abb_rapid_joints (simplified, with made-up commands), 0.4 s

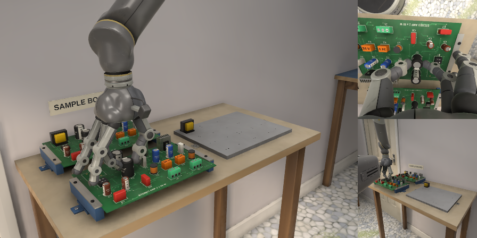R joints 1 51 7 89 -20 48 -54, 663 40 69, -1 0 -100, 64 77 -1, 24, tips 0 -26 176, 30 95 176, 0 22 178, -30 106 172. Torso joints 850. Base. Camera 395 658 404, 21 -92 -34, -98 -21 -2
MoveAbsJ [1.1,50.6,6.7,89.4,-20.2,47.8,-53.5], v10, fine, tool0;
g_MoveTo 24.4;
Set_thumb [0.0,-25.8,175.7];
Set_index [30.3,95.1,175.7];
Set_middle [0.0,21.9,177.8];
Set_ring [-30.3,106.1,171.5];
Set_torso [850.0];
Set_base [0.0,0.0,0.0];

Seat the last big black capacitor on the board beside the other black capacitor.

MoveAbsJ [1.1,50.7,6.7,89.4,-20.1,47.7,-53.5], v10, fine, tool0;
g_MoveTo 27.5;
Set_thumb [0.0,-28.5,175.7];
Set_index [30.3,95.6,175.3];
Set_middle [0.0,24.3,177.9];
Set_ring [-30.3,107.1,171.0];
Set_base [0.2,0.0,0.0];
